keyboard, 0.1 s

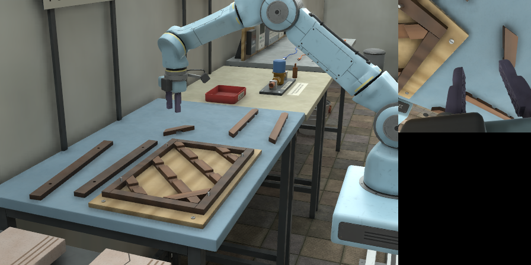R -70 420 1466, 1 100 0, -54 1 84, 40. Base. Camera 530, 0 32 95, 100 1 0

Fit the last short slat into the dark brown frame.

> d2 f8 w23
